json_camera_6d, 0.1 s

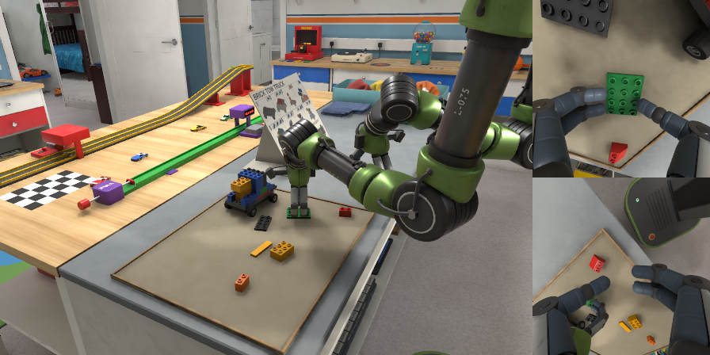R 251 16 952, 3 91 41, 41 36 -84, 26, tips 0 -22 129, 12 21 131, -12 21 130. L 87 89 1042, 3 91 41, 6 -41 91, 36, tips 0 27 130, 12 -26 130, -12 -27 131. Base. Camera 533, -3 -91 -41
{"right": {"position": [0.251, 0.016, 0.952], "rotation": [0.911, -0.198, 0.362, 0.412, 0.365, -0.835], "gripper": 0.026, "thumb": [0.000, -0.022, 0.129], "index": [0.012, 0.021, 0.131], "middle": [-0.012, 0.021, 0.130]}, "left": {"position": [0.087, 0.089, 1.042], "rotation": [-0.998, 0.004, 0.067, 0.060, -0.414, 0.908], "gripper": 0.036, "thumb": [0.000, 0.027, 0.130], "index": [0.012, -0.026, 0.130], "middle": [-0.012, -0.027, 0.131]}, "base": [0.000, 0.000, 0.000]}

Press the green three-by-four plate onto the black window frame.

{"right": {"position": [0.251, 0.016, 0.952], "rotation": [0.911, -0.198, 0.362, 0.412, 0.365, -0.835], "gripper": 0.026, "thumb": [0.000, -0.023, 0.129], "index": [0.012, 0.021, 0.131], "middle": [-0.012, 0.021, 0.130]}, "left": {"position": [0.086, 0.094, 1.044], "rotation": [-0.998, 0.002, 0.067, 0.060, -0.416, 0.908], "gripper": 0.037, "thumb": [0.000, 0.027, 0.129], "index": [0.012, -0.026, 0.130], "middle": [-0.012, -0.027, 0.131]}, "base": [0.000, 0.000, 0.000]}
